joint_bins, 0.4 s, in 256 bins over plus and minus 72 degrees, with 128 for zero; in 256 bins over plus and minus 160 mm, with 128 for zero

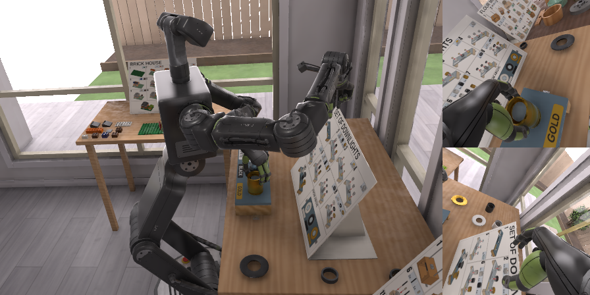R joints 106 50 -84 97 104 -70 0, 503 -162 1178, -1 -1 -100, 64 77 -1, 65, tips 15 7 124, 24 87 125, 6 87 126, -10 40 66, -22 39 59. L joints 56 2 -88 127 30 -92 57, 230 -136 941, 0 1 -100, -55 83 1, 55, tips 15 -11 125, 24 -82 125, 6 -81 125, -10 -40 66, -22 -39 60. Torso joints 464. Base. Camera -52 -1200 1752, 13 84 -52, 98 -21 -8

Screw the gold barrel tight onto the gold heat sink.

128 128 128 128 128 128 128 175 128 128 128 128 128 128 128 128 128 128 128 128 128 128 128 126 126 127 128 124 122 134 100 129 119 127 127 133 128 128 132 127 128 128 126 128 128 127 128 128 128 128
